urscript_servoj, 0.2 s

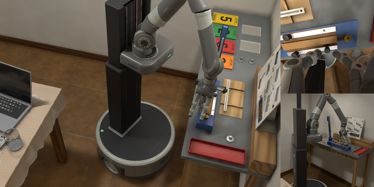R joints -29 25 -35 127 14 40 45, 476 -13 107, 0 0 -100, 19 -98 0, 30, tips 0 -28 176, 30 123 159, 0 25 178, -30 125 157. Torso joints 784. Base. Camera 921 -1196 1495, -40 54 -74, 79 61 2
servoj([-0.5116, 0.4348, -0.6047, 2.2186, 0.2459, 0.7006, 0.7922])
rq_move(205)
set_thumb([0.000, -0.028, 0.176])
set_index([0.030, 0.123, 0.159])
set_middle([0.000, 0.025, 0.178])
set_ring([-0.030, 0.125, 0.157])
set_torso([0.784])
set_base([0.000, 0.000, 0.0000])

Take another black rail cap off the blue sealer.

servoj([-0.4884, 0.4628, -0.5784, 2.2242, 0.2882, 0.6619, 0.7759])
set_index([0.030, 0.125, 0.157])
